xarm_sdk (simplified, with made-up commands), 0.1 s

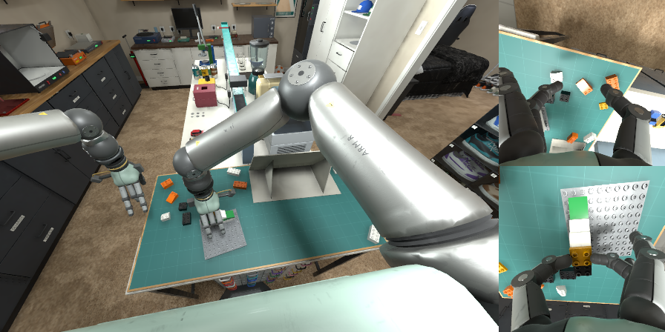R 424 86 98, 1 -1 -100, -99 -17 -1, 25, tips 0 -23 129, 23 77 145, 0 20 131, -23 77 145. L 543 352 141, 0 0 -100, 99 17 0, 60, tips 0 39 145, 23 -101 131, 0 -38 146, -23 -101 130. Base. Camera 131 -9 695, 64 -10 -76, -15 -99 0
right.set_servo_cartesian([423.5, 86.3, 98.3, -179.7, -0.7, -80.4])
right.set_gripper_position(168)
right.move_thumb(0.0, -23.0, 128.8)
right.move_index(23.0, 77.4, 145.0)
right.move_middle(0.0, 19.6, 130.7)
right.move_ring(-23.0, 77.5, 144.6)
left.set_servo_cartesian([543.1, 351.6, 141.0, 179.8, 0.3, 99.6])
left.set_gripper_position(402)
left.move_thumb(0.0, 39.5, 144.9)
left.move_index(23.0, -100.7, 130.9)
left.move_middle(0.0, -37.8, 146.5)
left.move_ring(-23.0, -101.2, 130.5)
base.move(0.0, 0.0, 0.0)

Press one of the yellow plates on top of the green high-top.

right.set_servo_cartesian([423.3, 85.5, 89.5, -179.8, -0.8, -80.4])
right.set_gripper_position(67)
right.move_thumb(0.0, -12.9, 123.8)
right.move_index(23.0, 78.2, 145.1)
right.move_middle(0.0, 3.5, 122.8)
right.move_ring(-23.0, 77.6, 144.5)
left.set_servo_cartesian([543.9, 351.7, 140.4, 179.9, 0.2, 99.6])
left.set_gripper_position(405)
left.move_thumb(0.0, 39.6, 145.2)
left.move_index(23.0, -103.8, 128.8)
left.move_middle(0.0, -38.6, 146.4)
left.move_ring(-23.0, -102.7, 129.5)
base.move(-0.1, 0.1, 0.0)
